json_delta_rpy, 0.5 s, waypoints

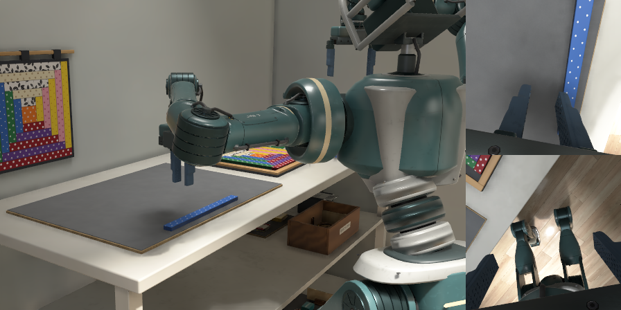R 349 -47 312, 0 0 -100, 0 -100 0, 110. L 181 461 89, 0 0 -100, -86 -52 0, 30. Base. Camera -989 713 419, 93 -29 -22, -30 -95 1

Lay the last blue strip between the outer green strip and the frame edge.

{"right": {"position": {"x": 0.6, "y": 0.1, "z": -0.3}}, "left": {"position": {"x": 0.5, "y": -0.3, "z": -0.2}, "rotation": {"roll": 0.0, "pitch": 0.1, "yaw": 0.0}}, "base": {"forward": 40.3, "left": -38.2, "turn_left": 9.2}}
